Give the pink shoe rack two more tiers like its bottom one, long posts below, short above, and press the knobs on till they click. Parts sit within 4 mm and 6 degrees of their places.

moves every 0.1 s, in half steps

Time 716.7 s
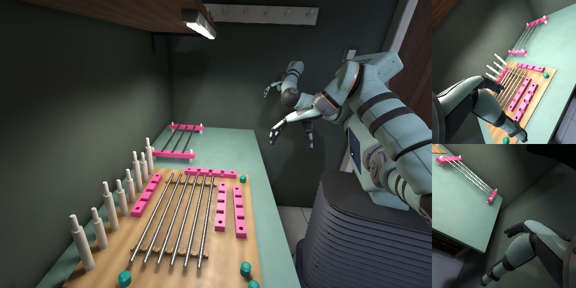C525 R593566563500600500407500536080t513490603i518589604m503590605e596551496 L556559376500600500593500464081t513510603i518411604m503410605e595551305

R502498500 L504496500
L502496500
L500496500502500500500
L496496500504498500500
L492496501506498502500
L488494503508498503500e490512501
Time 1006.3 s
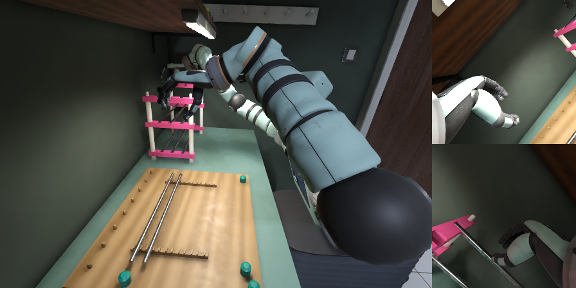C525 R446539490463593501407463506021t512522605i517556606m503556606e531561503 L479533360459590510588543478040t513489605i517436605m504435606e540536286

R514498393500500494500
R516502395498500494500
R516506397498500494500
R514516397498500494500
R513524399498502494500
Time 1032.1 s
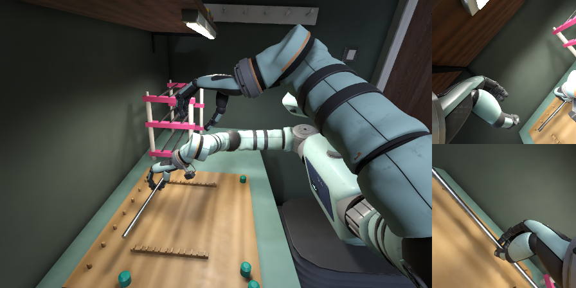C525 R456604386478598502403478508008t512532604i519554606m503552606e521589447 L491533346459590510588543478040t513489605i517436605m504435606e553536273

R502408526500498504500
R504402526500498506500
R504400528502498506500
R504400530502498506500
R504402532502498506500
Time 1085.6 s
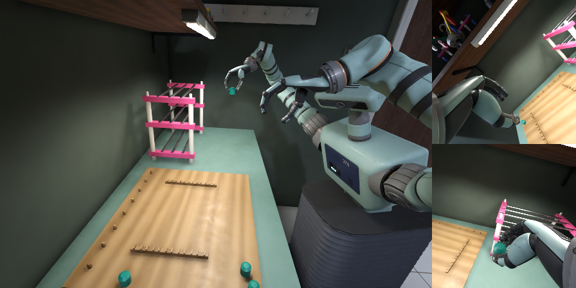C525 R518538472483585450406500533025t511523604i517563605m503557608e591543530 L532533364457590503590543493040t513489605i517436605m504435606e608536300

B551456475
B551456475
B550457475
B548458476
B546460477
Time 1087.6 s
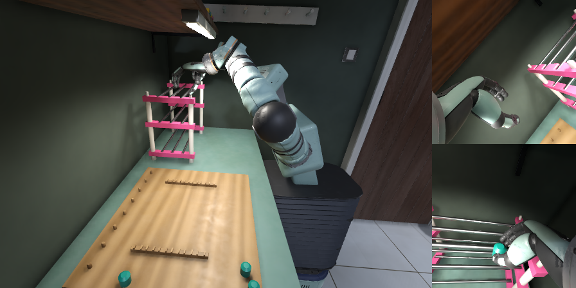C525 R478538537475585454412500548025t511523604i517563605m503557608e559543584 L474533428459590510588543478040t513489605i517436605m504435606e535536355

R472496528e480508499
R462498547
R459498561
R453494567
R443492564
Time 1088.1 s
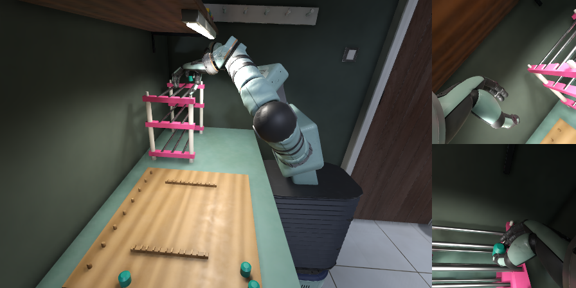C525 R466538552475585453412501548025t511523604i517563605m503557608e554545583 L474533428459590510588543478040t513489605i517436605m504435606e535536354

R433492559
R426490551
R419488540
R418488530
R428492521
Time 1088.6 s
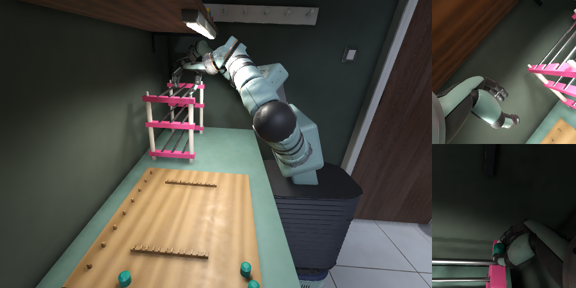C525 R444536564476585453412501548025t511523604i517563605m503557608e538543572 L474533428459590510588543478040t513489605i517436605m504435606e535536354

R441498512
R460504505
R478508502
R492504501
R500500498
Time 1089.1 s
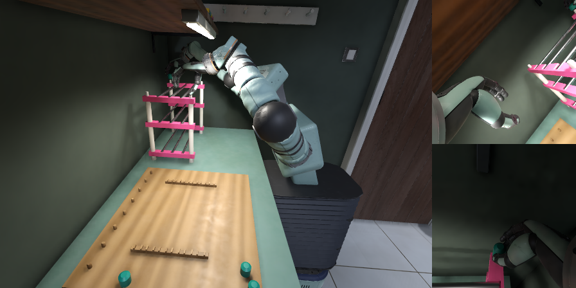C525 R435538566475585454412500548025t511523604i517563605m503557608e528542562 L474533428459590510588543478040t513489605i517436605m504435606e535536354

hold
hold
hold
R504500496500500504500
R506502496500500506500
R506502498500500506500
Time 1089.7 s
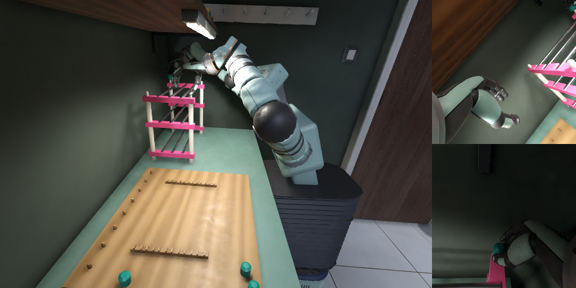C525 R435539565473584454412499548025t511523604i517563605m503557608e529543565 L474533427459590510588543478040t513489605i517436605m504435606e535536354

R506500498
R504502498500500502500
R502506498
R504508498
R504510498
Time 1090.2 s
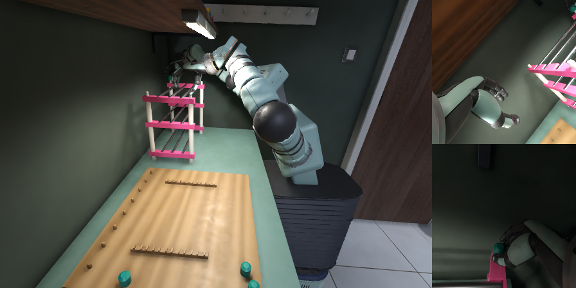C525 R435541565471584454413497548025t511523604i517563605m503557608e531545568 L474533427459590510588543478040t513489605i517436605m504435606e535536354

R504512498
R504510498
R504506498e500500500
R502504498
hold
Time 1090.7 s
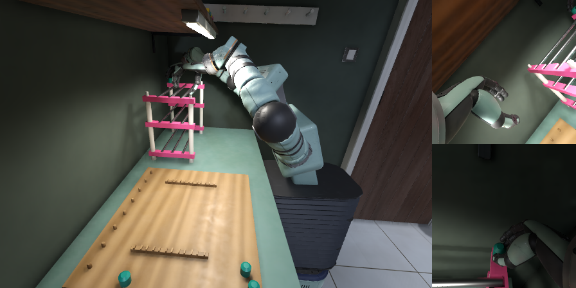C525 R435544565471584453412497548025t511523604i517563605m503557608e533546570 L474533428459590510588543478040t513489605i517436605m504435606e535536355

hold
hold
Rt500502500m500499500
Rt499500500m500499500
R504496498t500499500i500501500m500501500
Rt500498500i500502500m500502500
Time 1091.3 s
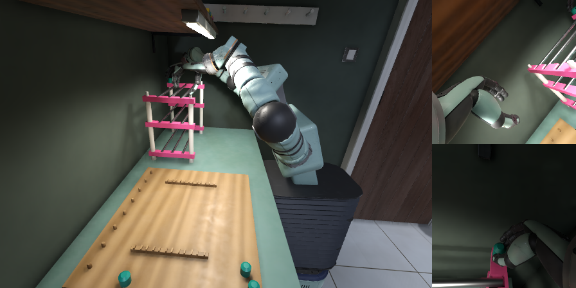C525 R435544565471584453412497548025t511522605i517563605m503558608e533546570 L474533428459590510588543478040t513489605i517436605m504435606e535536355

Rt500497500i500503500m500503499
Rt500497500i500504500m500503499
Rt501496500i500502500m500505498
Ri501500500m500503498
Ri501498501
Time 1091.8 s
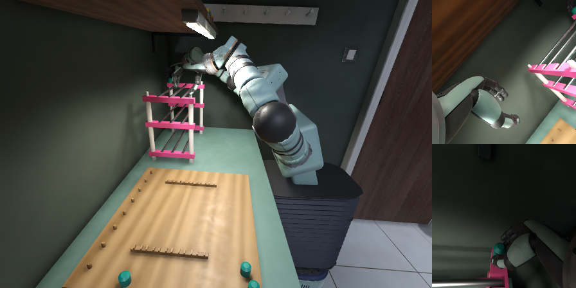C525 R435544565471584453412497548034t512518605i517566605m503563606e533546570 L474533428459590510588543478040t513489605i517436605m504435606e535536355

Ri501497501m500499499
Ri500496501
hold
Ri500498500
hold
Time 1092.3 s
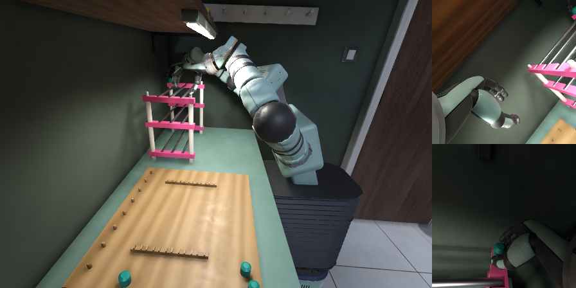C525 R435544565471584453412497548032t512517605i518562606m503562605e533546570 L474533428459590510588543478040t513489605i517436605m504435606e535536355

R502490498
R504480498
R504474496
R502472498
R502476498
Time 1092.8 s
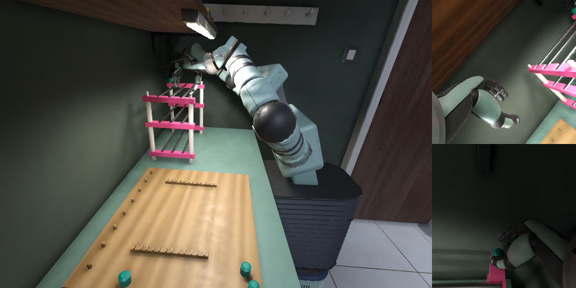C525 R435539565471584453412497548032t512517605i518562606m503562605e531544567 L474533428459590510588543478040t513489605i517436605m504435606e535536355

hold
hold
hold
hold
R504498496514492503500t501503500i500496500m500497500
R506498494528486506500t501505500i500494500m500495500
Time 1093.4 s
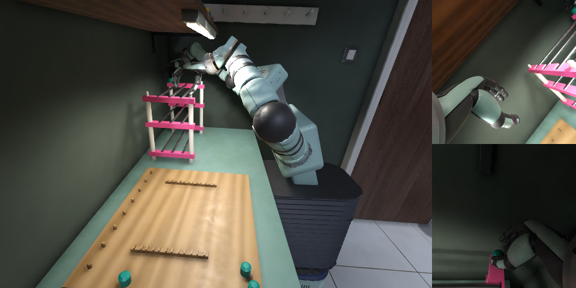C525 R435538565471584455412496547032t512517605i518562606m503562605e531543566 L474533428459590510588543478040t513489605i517436605m504435606e535536355

R506498494533484508500i500494500m500495500
R506500494533484508500t500505500i500493500m500495500
R504500494533484508500t500504500i500493500m500495500
R504500494533484508500t500504500i500493500m500495500
R506500494532484506500t500504500i500494500m500495500
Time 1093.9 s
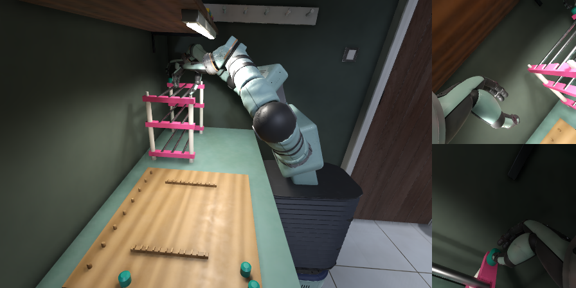C525 R436539565469593481407474527015t513524605i518551606m503554605e534544570 L474533428459590510588543478040t513489605i517436605m504435606e535536355

R506498494532484506500t500505500m500495500
R506498494533484508500t500505500m500495500
R504500494531486508500t500505500m500496500
R504504496518492505500t500503499i500497499m500499499e506504506
R504508498t500506498i500495498m500498499
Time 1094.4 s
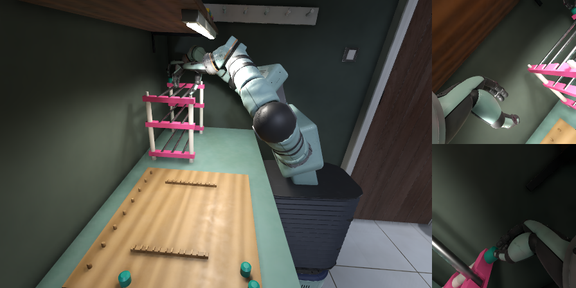C525 R436540565464593502407464506004t513531605i518547606m503548605e536546573 L474533428459590510588543478040t513489605i517436605m504435606e535536355

R500512500t500501500i500500499m500499500
R498514502
R496520504500500498500t500498501i500501501m500501501
R494526506t500502500i500498500m500499500
R490528505t500505498i499494498m500497499
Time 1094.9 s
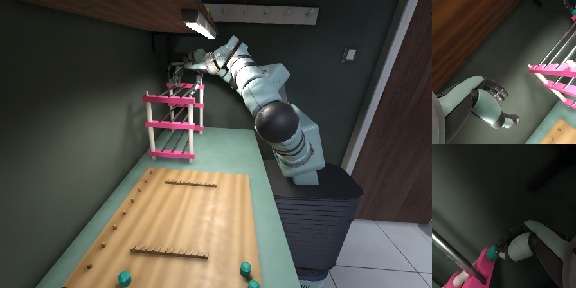C525 R437541564463593502407463506001t513533604i518546605m503549605e537547574 L475533427458590510588543478040t513489605i517436605m504435606e535536355

R489532507t501508497i499493497m500496499
Rt500504498i499495498
R491530509m500497500
R496504506500500500500 L496500506
hold
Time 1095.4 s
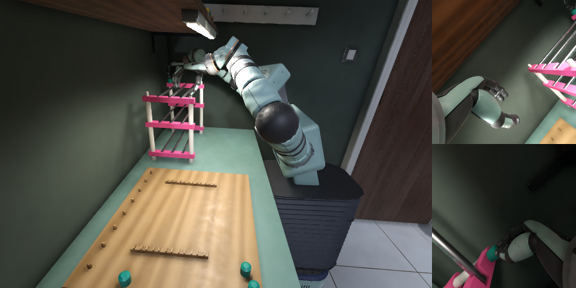C525 R436542564461592502408461505001t513533604i517546605m503548605e537547574 L474534427459590510588543478040t513489605i517436605m504435606e535537355

hold
hold
hold
R502502502
hold
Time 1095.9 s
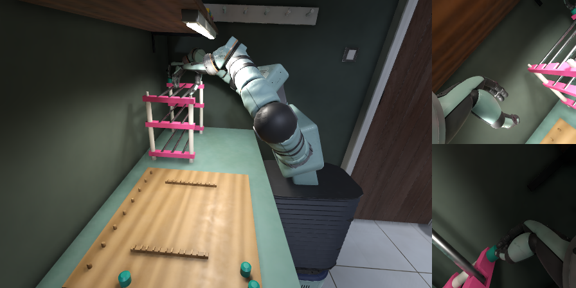C525 R436541565461592502408461506000t513533604i517544604m503547605e537547574 L474533427458590510588543478040t513489605i517436605m504435606e535537355

R500500500
R500498500
R502496500t501505499m501498499
R502494500498500498500t501500500i501503500m500502500
R504490500498500496500t500489501i501513501m500511501
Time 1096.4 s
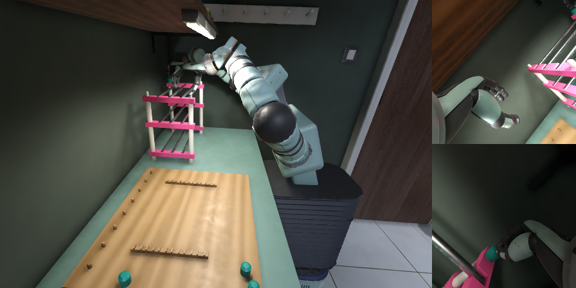C525 R436541565463593502407463506000t513535603i517544604m504546604e537546574 L474533428459590510588543478040t513489605i517436605m504435606e535537355

R504490498500502496500t500480501i501519501m500517501
R502492498498502496500t500481501i500518501m500516500
R500494500486506495500
R500496504474512494500m500504500
R500496504468516494500
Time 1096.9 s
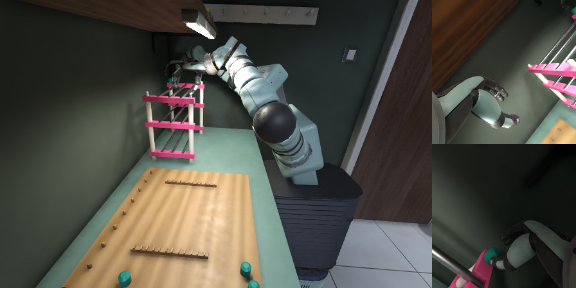C525 R436540565467594494406468514036t513515604i518564605m503564605e534545571 L474533427458590510588543478040t513489605i517436605m504435606e535537354

R500496504466516494500
R500496504466516494500
R500498504469516492500
R500498504469516492500
R500496502466516494500
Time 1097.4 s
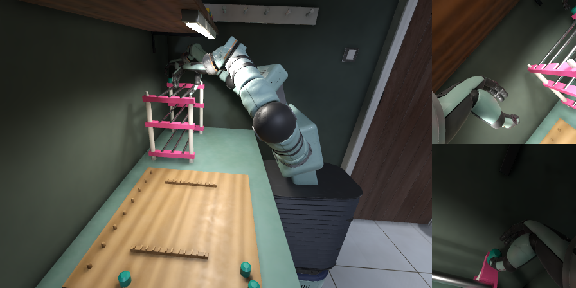C525 R435539566472591468408484536038t513514604i518565605m503565605e531544567 L474533428458590510588543478040t513489605i517436605m504435606e535537354

R502496504466516494500
R502500504470516494500
R502510500480510495500
R502522498
R504524500
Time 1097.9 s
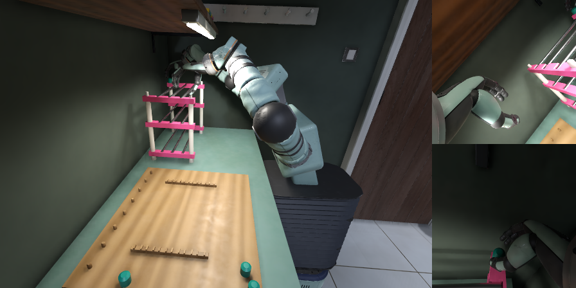C525 R434542566472583452412498548038t513514604i518565605m503565605e530545567 L474533427459590510588543478040t513489605i517436605m504435606e535537354

R504520500
R504510498
hold
R504498498
hold
Rt500505500i500496500m500496500
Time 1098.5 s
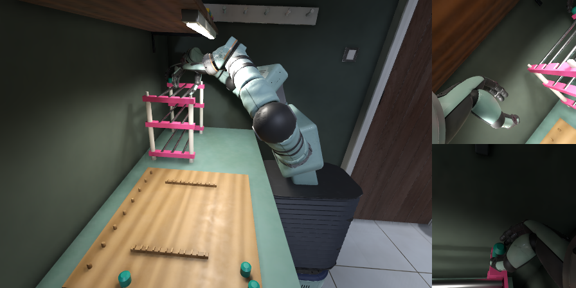C525 R434545566472583452412498548038t513514604i518565605m503565605e531547570 L474533427459590510588543478040t513489605i517436605m504435606e535537354

Rt500506501i501497501m500497501
hold
Rt501506500i501497501m500497501
Rt501508500
Rm500497501
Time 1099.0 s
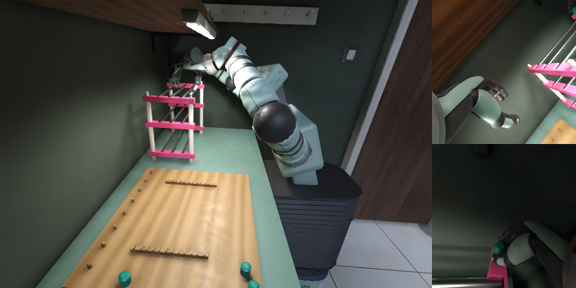C525 R434545566472583452412498548026t513522605i519560607m503560606e531547570 L474533428459590510588543478040t513489605i517436605m504435606e535537354

Rt501508499i500497500m500497501
Rt501507498m500497500
Rt500506499m500496500
Rm499496499
Ri499497500
Rt499504499
Rt499502499
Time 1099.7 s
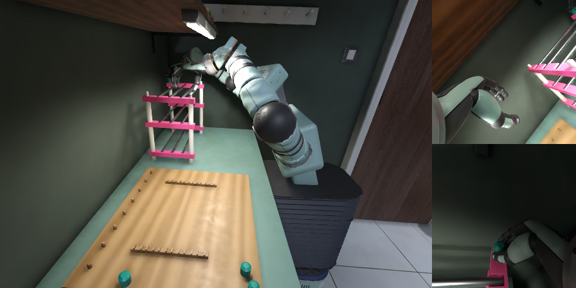C525 R435545566472583452412498548021t513525605i518559607m502557607e531547570 L474533427459590510588543478040t513489605i517436605m504435606e535537354

Rt498501499
R502496498
R502494498
R502492498t500505499
R504490498t500508498
R504492498t501509498i500498500
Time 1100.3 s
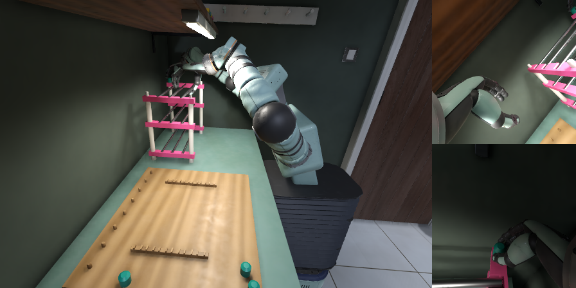C525 R434544566472583452412498548021t512524605i518558607m502557607e531547569 L474534428459590510588543478040t513489605i517436605m504435606e535537354

Rt501509498
Rt501509498m500497499
Rt501509498
hold
hold
R504488498
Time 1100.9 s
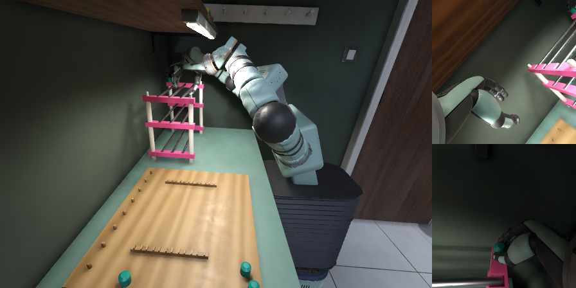C525 R434544566472583452412498548020t512525605i518559607m502557607e531547569 L474533428459590510588543478040t513489605i517436605m504435606e535537354

R504482498
R504480496
R504480498
R504486498
hold
